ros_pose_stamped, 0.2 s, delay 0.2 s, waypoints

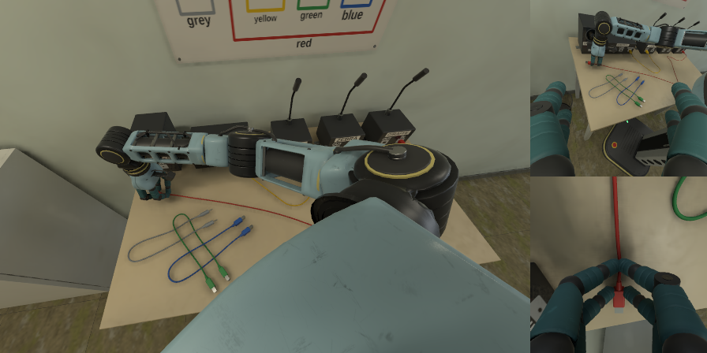R 558 -32 26, 1 -1 -100, -60 80 -1, 0, tips 19 -4 130, 19 6 131, -19 12 131, -19 -12 131. L 326 296 361, 31 -81 -49, -81 -49 31, 112, tips 19 66 131, 19 -66 131, -19 -66 131, -19 66 131. Base. Head -45 56. Camera 103 -48 578, 39 -40 -83, -71 -71 0
right_pose: {position: {x: 0.5584, y: -0.0315, z: 0.0259}, orientation: {x: -0.316, y: 0.949, z: -0.004, w: 0.001}}
right_gripper: {position: 0.0000}
right_thumb: {thumb_x: 0.0186, thumb_y: -0.0045, thumb_z: 0.1303}
right_index: {index_x: 0.0186, index_y: 0.0057, index_z: 0.1311}
right_middle: {middle_x: -0.0186, middle_y: 0.0122, middle_z: 0.1306}
right_ring: {ring_x: -0.0186, ring_y: -0.0119, ring_z: 0.1308}
left_pose: {position: {x: 0.3255, y: 0.2965, z: 0.3611}, orientation: {x: 0.787, y: -0.356, z: 0.357, w: 0.356}}
left_gripper: {position: 0.1117}
left_thumb: {thumb_x: 0.0186, thumb_y: 0.0661, thumb_z: 0.1310}
left_index: {index_x: 0.0186, index_y: -0.0662, index_z: 0.1310}
left_middle: {middle_x: -0.0186, middle_y: -0.0662, middle_z: 0.1310}
left_ring: {ring_x: -0.0186, ring_y: 0.0662, ring_z: 0.1310}
base: {forward: 0.0000, left: 0.0000, turn_left: 0.000}
head: {pan: -0.786, tilt: 0.978}

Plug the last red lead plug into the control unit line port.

right_pose: {position: {x: 0.5577, y: -0.0315, z: 0.0500}, orientation: {x: -0.315, y: 0.949, z: -0.008, w: 0.003}}
right_thumb: {thumb_x: 0.0184, thumb_y: 0.0243, thumb_z: 0.1096}
right_index: {index_x: 0.0186, index_y: -0.0343, index_z: 0.0961}
right_middle: {middle_x: -0.0186, middle_y: -0.0291, middle_z: 0.0991}
right_ring: {ring_x: -0.0186, ring_y: 0.0295, ring_z: 0.0982}
left_pose: {position: {x: 0.3256, y: 0.2964, z: 0.3611}, orientation: {x: 0.787, y: -0.356, z: 0.357, w: 0.355}}
